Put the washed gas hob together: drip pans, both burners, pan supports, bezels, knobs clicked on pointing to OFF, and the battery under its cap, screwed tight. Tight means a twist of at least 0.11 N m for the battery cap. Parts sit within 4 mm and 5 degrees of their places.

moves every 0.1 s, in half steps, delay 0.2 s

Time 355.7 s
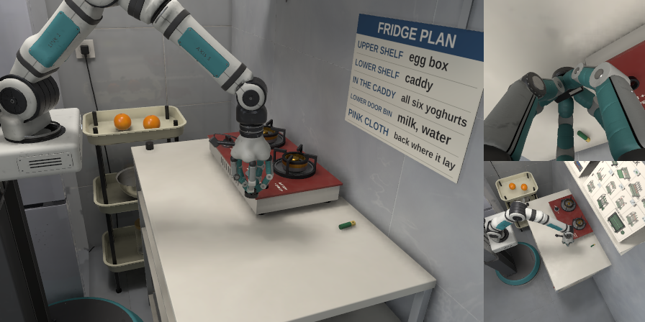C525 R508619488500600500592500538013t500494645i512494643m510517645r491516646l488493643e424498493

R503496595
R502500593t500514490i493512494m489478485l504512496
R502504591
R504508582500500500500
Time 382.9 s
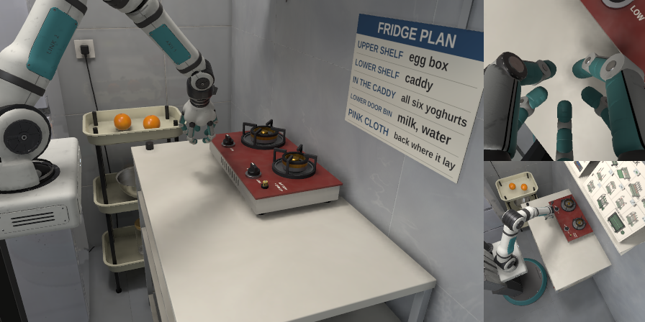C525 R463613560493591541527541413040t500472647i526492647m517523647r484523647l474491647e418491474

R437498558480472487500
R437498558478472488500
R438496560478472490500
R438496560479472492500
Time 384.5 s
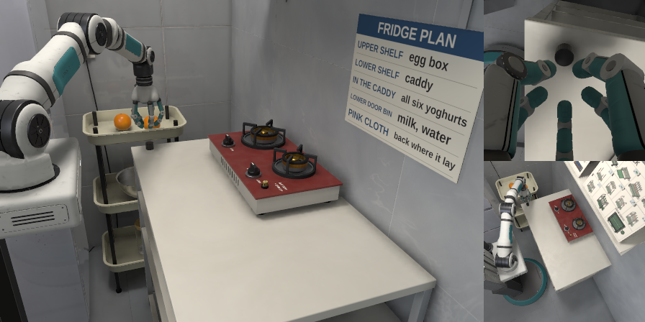C525 R412625612500600500591500458040t500472647i526492647m517523647r484523647l474491647e399530516

R499496498
hold
hold
R500510496t500499500i501500500l499500500
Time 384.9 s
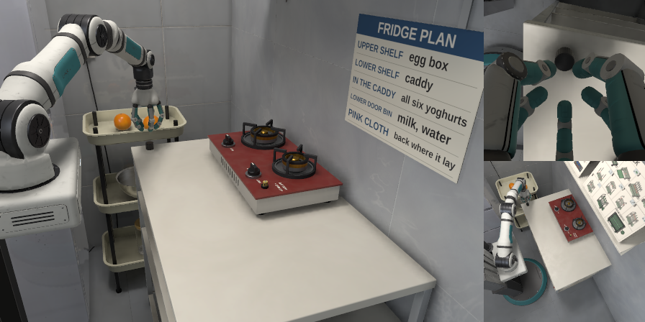C525 R412626612500600500591500459040t500472647i526492647m517523647r484523647l474491647e399530516

R500526496
R501546497499500498500
R501560497
R498556497
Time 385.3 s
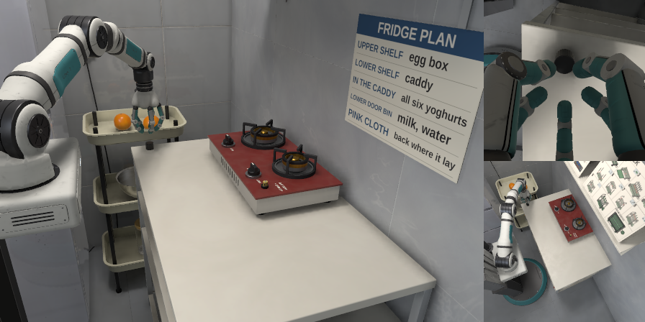C525 R412631612500600500591500459040t500472647i527491647m517523647r484523647l473491647e399534517

R498540497
R500526496
R501518497t500502500i498500500m499498500r501498500l502501500
R499510498t500506500i495501500m497496500r503496500l505502500
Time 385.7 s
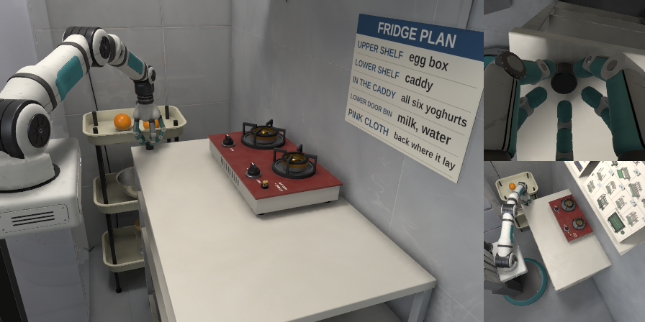C525 R412642612500600499591499459040t500471647i527491647m517523647r484523647l473491647e399539519

R498504497m497496500
Rt500506500i495502500m497496500r503496500l505502500
Rt500506500i495502500m497496500r503496500l505501500
Rt500506500i495502500m497496500r503496500l505501500
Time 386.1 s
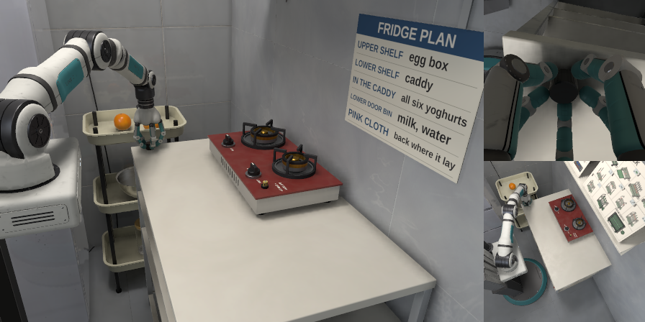C525 R412645612500600500591499459032t500477647i523492647m514519647r486520647l477493647e399540519

Rt500501500i495502500m499499500r500499500l503501500
Rt500505497i495501497m496495497r503495497l506502497
Rt500511494i487504492m491487492r509488492l514504492
Rt500517491i480506487m487481487r514481487l521507487
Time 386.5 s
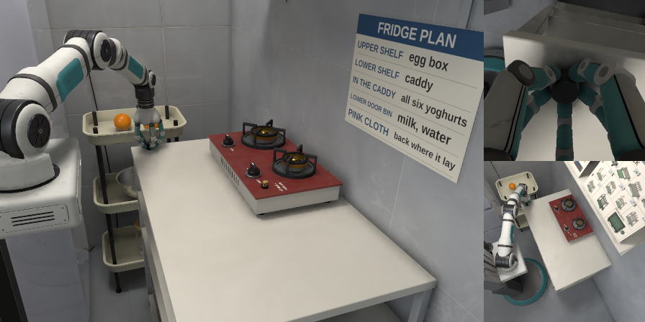C525 R412644612500600500591499459028t500479648i520494648m513518648r487518648l479493648e399540519

Rt500517491i479507487m486480486r514480486l522507486
R499494498m486480486
R501482497t500516491
R501462494500498500500
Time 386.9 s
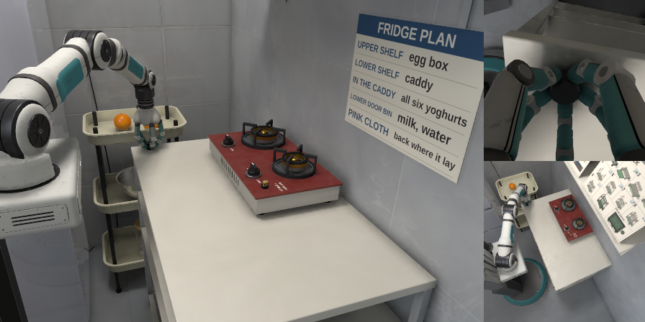C525 R412645612500600500591499459025t500481647i519493646m512517647r489517646l481494646e399540519

R509436487500494500500
R518414479500492500500
R531410466500486500500
R543420452500480500500
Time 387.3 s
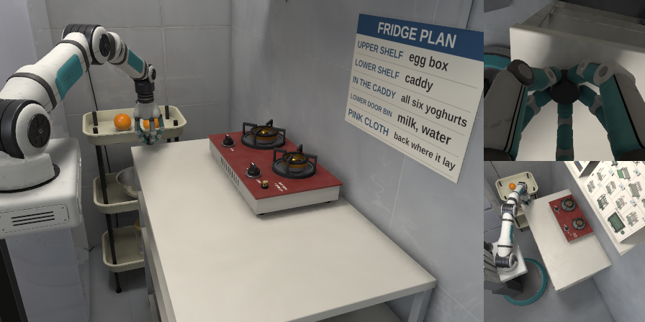C525 R414634611500600500592499461025t500481647i519493646m512517647r489517646l481494646e400531516

R555436442500474500500
R565452434498470501500
R570466430498468501500
R570476428500466500500i480509488r512480487
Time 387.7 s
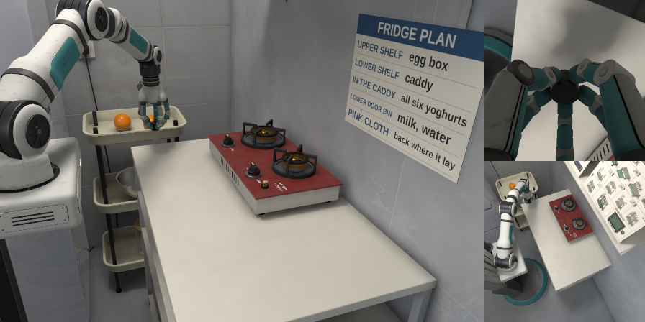C525 R424619600500600500597500478025t500481647i519493646m512517647r489517646l481494646e404514506

R572486427500466500500
R573494424499466498500
R574496425499466498500
R574496425498466501500
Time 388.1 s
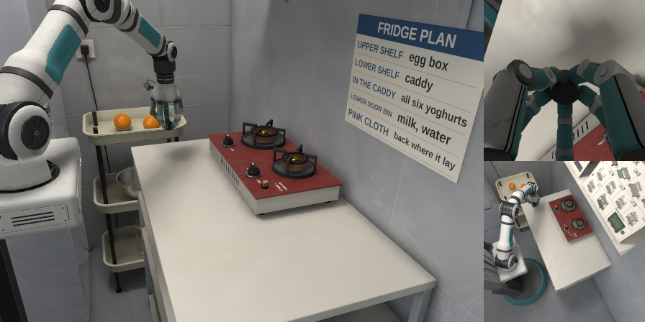C525 R440615584500600500600500504025t500481647i519494646m512517647r488517646l481494646e410505496

R574498425498464501500
R571498425499464498500
R571498425499466498500
R574498425500466500500
